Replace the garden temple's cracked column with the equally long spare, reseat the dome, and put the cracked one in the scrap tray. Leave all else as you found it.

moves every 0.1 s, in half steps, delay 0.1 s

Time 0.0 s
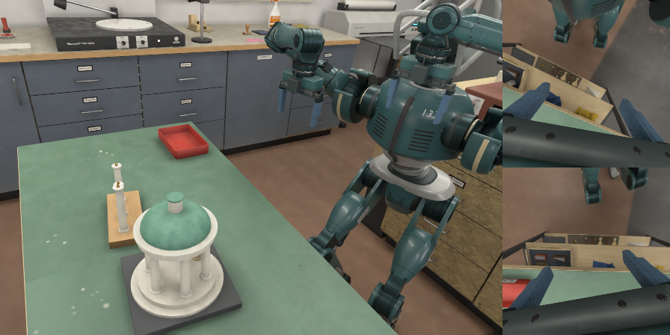C531 R541600493500600500571500430110e529559565 L604577454500600500571500429110e669537418

hold
B504500500
B515500500
B529500500
B544500500
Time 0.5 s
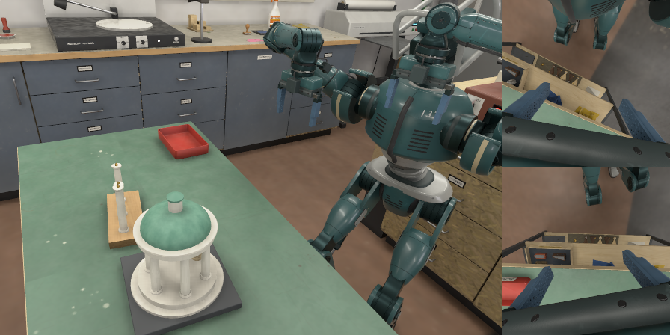C531 R539600491500600500571500430110e527559564 L602577452499600499571500429110e667537416

B554500500
B561500500
B563500500
B562500500
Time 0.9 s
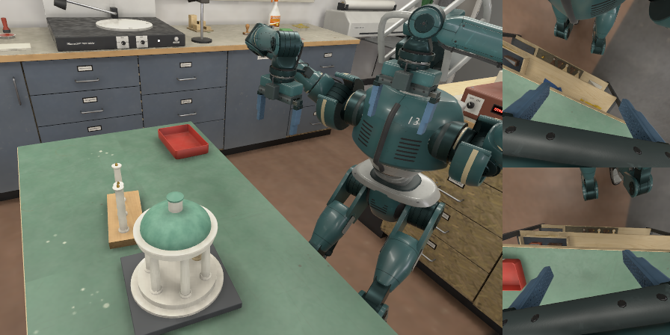C531 R523600475500600500571500430110e513559549 L585577435500600499571500429110e653537401

B556500500
B548500500
B535500500
B520500500
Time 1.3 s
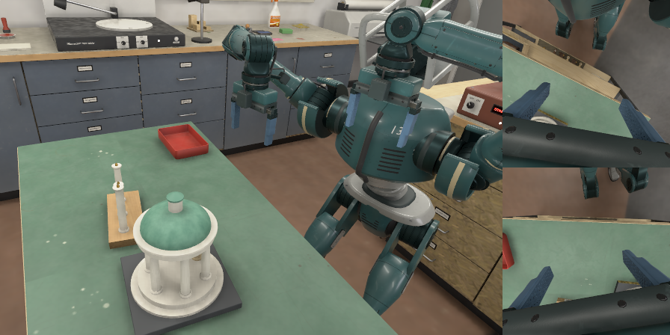C531 R506601458500600500571500430110e496559532 L569578419500600500571500429110e636537384

hold
hold
hold
hold
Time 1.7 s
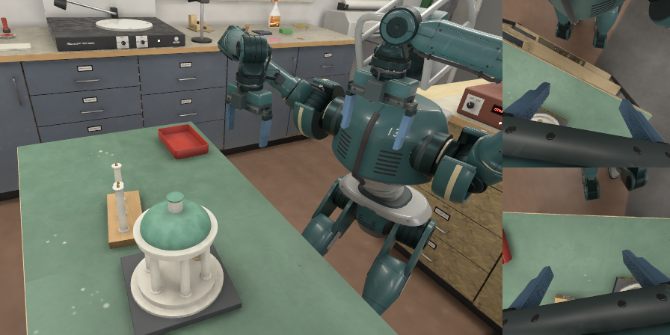C531 R505600457500600500571500430110e492559529 L567577417500600500571500429110e632537381

hold
hold
R490494471495498503460
R476488440490496508460
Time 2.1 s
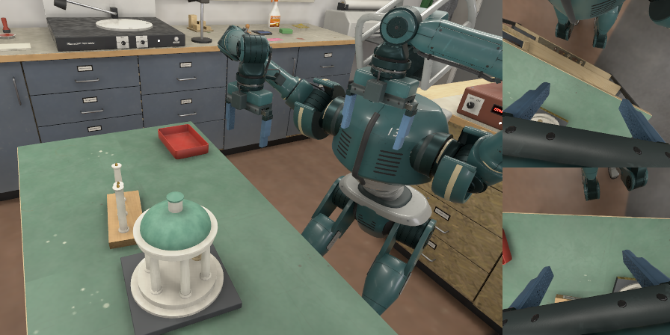C531 R504600456500600500571500430110e492559529 L567577417500600500571500429110e632537381

R464484411487494512460
R458480397485494515460e504476433
R456478389482492517460e509476430
R454476386480492516467e509482428
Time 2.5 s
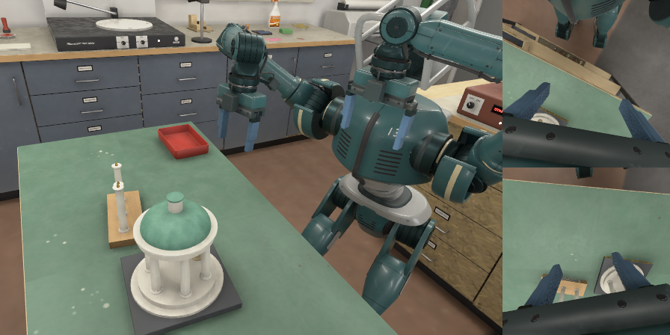C531 R497596437491599490574500433074e492556518 L567577417500600499571500429110e632536381

R454478386481492514500e509490428
R452476386480494516500e509492426
R453476384480492516500e512496425
R455474384480492516500e516500424
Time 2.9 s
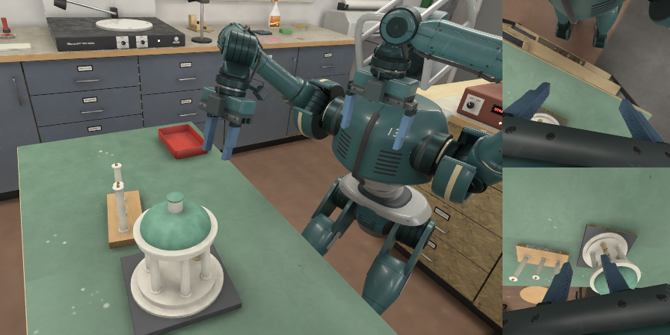C531 R487592414482596477577499437046e494553502 L567577417500600499571500429110e632537381

R454476386480492516500
R456474389480494516500
R461478404483494515500
R471482424485494511500
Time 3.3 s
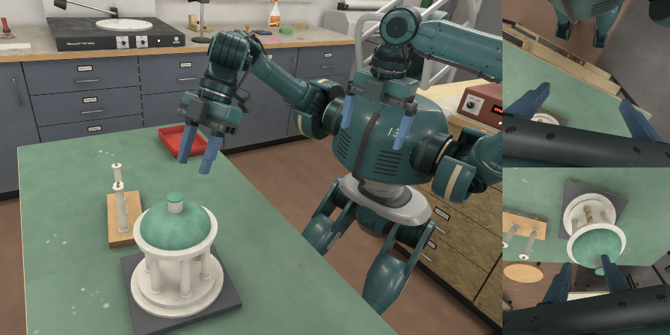C531 R478587391474590464581499441046e497554485 L567577417500600500571500429110e632537381

R483488456490496508500
hold
R498498498
hold
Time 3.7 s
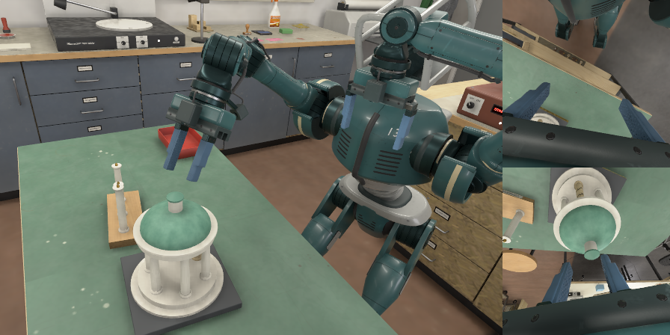C531 R475585383471587459582500443046e500556478 L567577417500600500571500429110e632537381

R498502498
R499516485
R499532473
R496548469
R490550469
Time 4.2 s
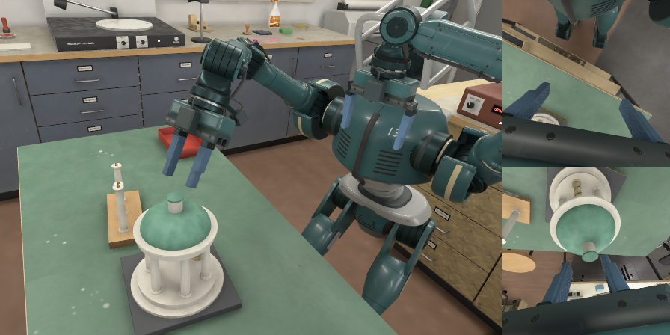C531 R475588380471587459582500443046e500557475 L567577417500600500571500429110e632537381

R488542477
R491528486500500500460
R495514495500500500460
R498506498500500500460
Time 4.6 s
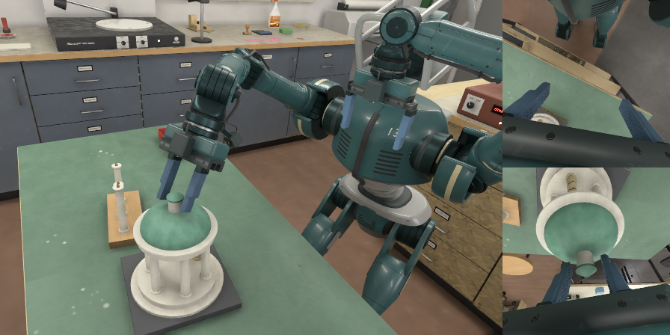C531 R473597376471587459582500443045e500562471 L567577417500600500571500429110e632537381

R498502498500500500464
hold
R500500500
hold
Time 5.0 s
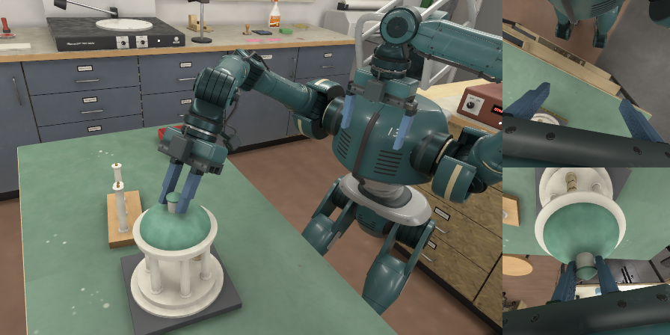C531 R472597375471587459582500443029e500562470 L567577417500600500571500429110e632537381

hold
hold
R500478502
R499456512500502500500
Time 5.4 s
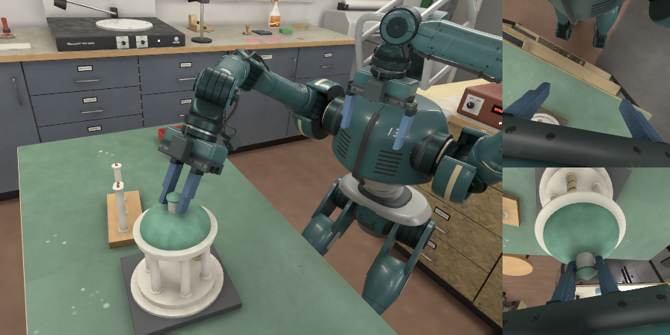C531 R473597375471587459582500443029e500562471 L567577417500600500571500429110e632537381

R499446545500506500500e498464540
R497454583500508500500
R491476609500508500500
R492498617500506500500
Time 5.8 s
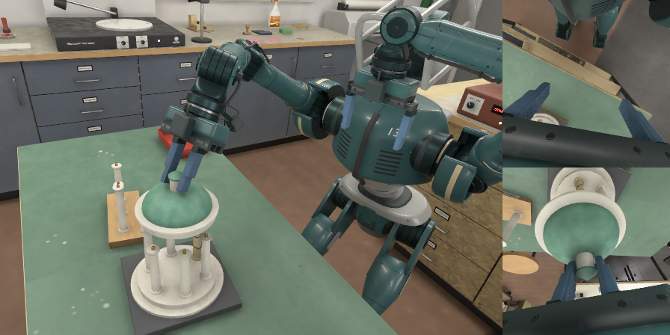C531 R472589384470587460580500440029e499556478 L567577417500600500571500429110e632536381

R494516617500506500500
R497526614500506498500
R495540609500506498500
R495556603500506500500e483526603
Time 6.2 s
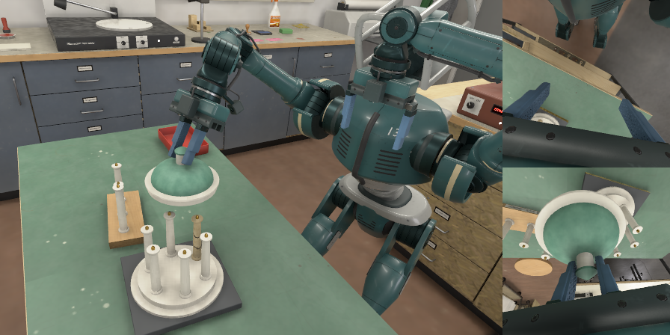C531 R471591407468586461577500436029e492556502 L567577417500600500571500429110e632536381

R496574589500506500500e487532589
R497588573500508498500
R499602555502508498500
R500606537500506498500
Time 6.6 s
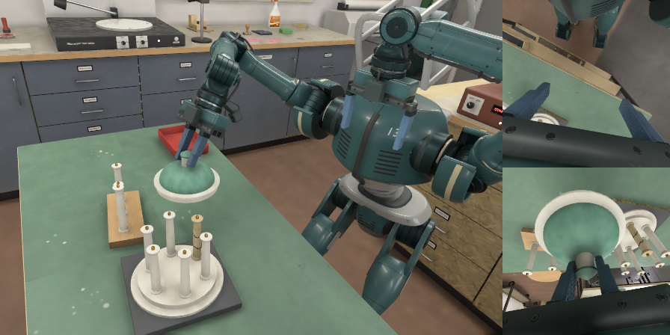C531 R470606426466586463574500433029e488563521 L567577417500600500571500429110e632537381

R502600521500504500500
R501586513500504500500e491524502
R501562506
R502536502
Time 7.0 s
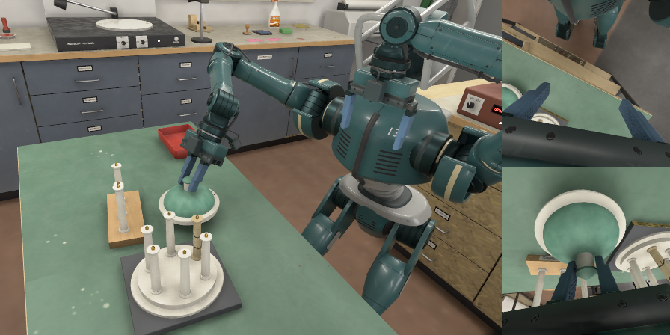C531 R470627431465586464571500430029e486571525 L567577417500600500571500429110e632537381

R500516500
hold
hold
hold
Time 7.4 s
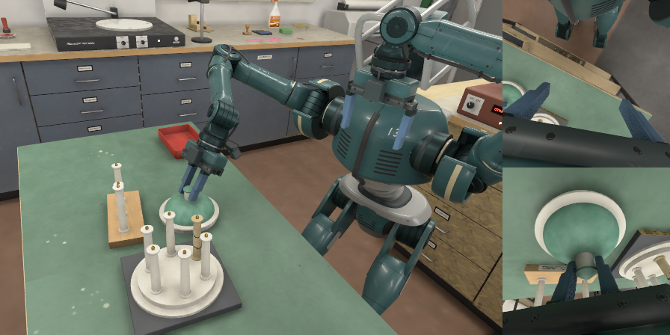C531 R470632431464586464571500429029e485572525 L567577417500600500571500429110e632537381

hold
R500502500500500498513
hold
hold
hold
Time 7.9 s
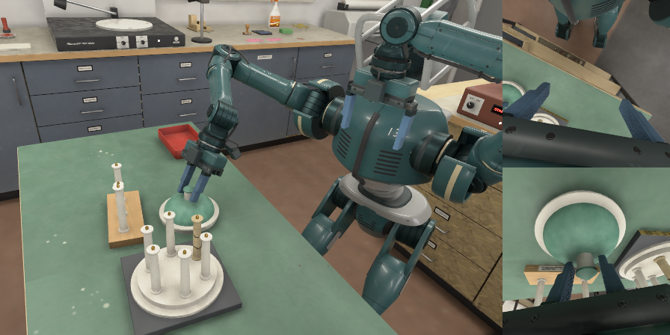C531 R470632431465587464571500429042e485572525 L567577417500600500571500429110e632537381

R502496502500500500504 L496502499500500502460
R509480508 L477512493494502507460
R513458515500502500500 L454522484491506512460
R506434518500504500500 L429534477486510519460
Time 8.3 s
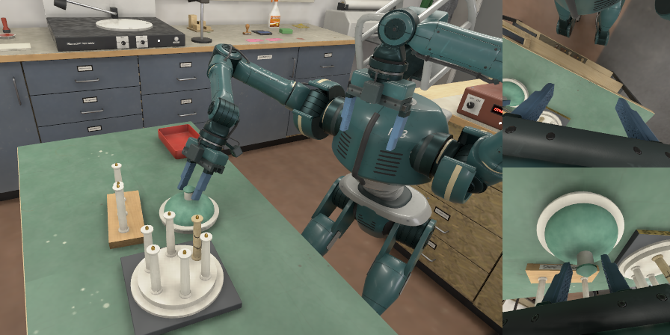C531 R471629432465587464571500429046e485572525 L564579416496600497570500429093e631537381

R490422516500506500500 L412542471482512525460e467504501
R456436515500510500500 L404546470480512526460e467504503
R421458514502512500492 L402544469480512528467e463508500
R401476514502512500500 L403544467480512528500e462510498
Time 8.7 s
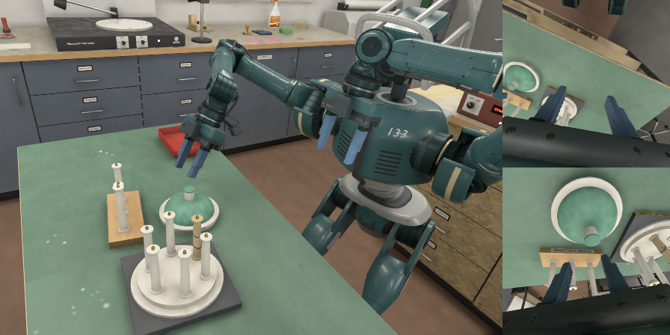C531 R466616436463587466567500426046e487569529 L546587410479597486563503423057e624538381

R399484515500512500500 L403544467480512528500e461512500
R401488516500512502500 L402544469481512531500e459512502
R403492516500510502500 L400544469481512531500e457516501
R416492513500508502500 L402544469480514528500e454516503
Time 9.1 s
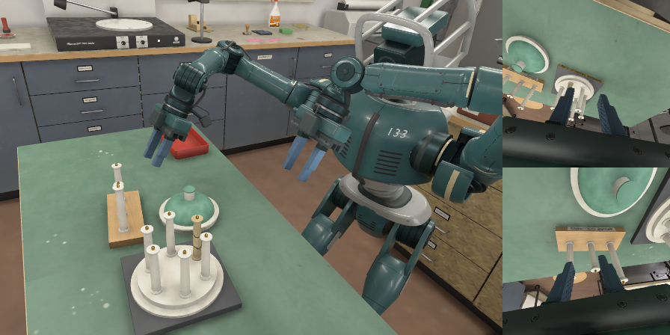C531 R445612439460587470560500420038e487570528 L526597404459588476556504417038e616540381

R436496511500506502500 L404542470480514528500
R466496505500504502500 L404540470479512530500
L406540470482512529500
R498500498 L419534477482510525500
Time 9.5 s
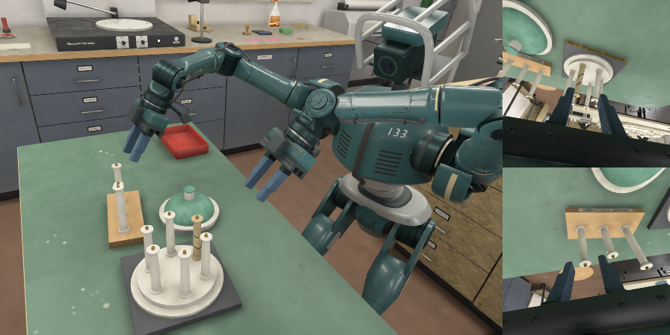C531 R434612441459587471558500418038e486570526 L506605398440574470547502412038e606544382

L439524481488508520500
L465514491493504513500
hold
L500500500
